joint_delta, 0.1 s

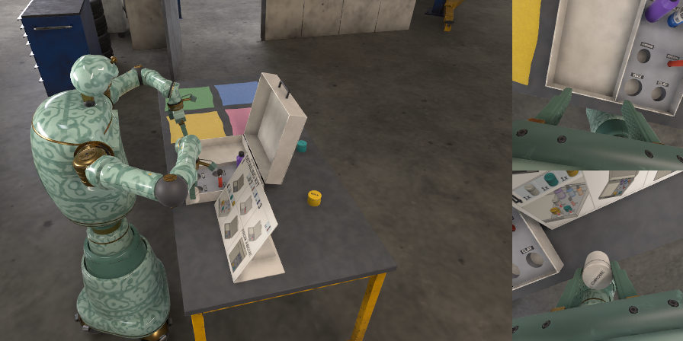R joints 106 50 -103 129 -119 98 -120, 372 -188 190, -1 -1 -100, -20 -98 1, 41. L joints 88 59 -78 131 116 -113 107, 404 231 213, 18 -1 -98, -1 -100 0, 79. Torso joints 333. Base. Camera 267 -1316 1160, 24 75 -61, 96 -29 1

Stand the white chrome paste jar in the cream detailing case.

R500502500501500500499495 L501499499501500499502500 B512534490
